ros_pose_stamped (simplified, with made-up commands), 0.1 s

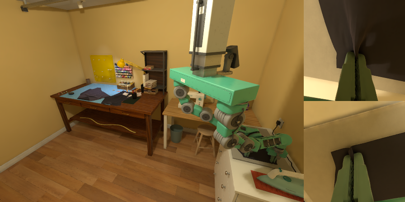R 533 -325 10, 1 -1 -100, -72 70 -1, 3. L 403 -200 10, 0 0 -100, 72 -70 0, 3. Base. Camera -645 -675 958, 34 84 -42, 92 -38 -3
right_pose: {position: {x: 0.5329, y: -0.3250, z: 0.0098}, orientation: {x: -0.388, y: 0.922, z: -0.005, w: 0.003}}
right_gripper: {position: 0.0030}
left_pose: {position: {x: 0.4026, y: -0.1998, z: 0.0098}, orientation: {x: 0.921, y: 0.389, z: 0.000, w: 0.002}}
left_gripper: {position: 0.0030}
base: {forward: 0.0000, left: 0.0000, turn_left: 0.000}

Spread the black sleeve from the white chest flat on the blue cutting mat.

right_pose: {position: {x: 0.5276, y: -0.3226, z: 0.0033}, orientation: {x: -0.388, y: 0.922, z: -0.001, w: 0.000}}
right_gripper: {position: 0.0050}
left_pose: {position: {x: 0.4011, y: -0.1981, z: 0.0043}, orientation: {x: 0.922, y: 0.388, z: 0.000, w: 0.002}}
left_gripper: {position: 0.0042}
base: {forward: 0.0001, left: 0.0002, turn_left: 0.000}
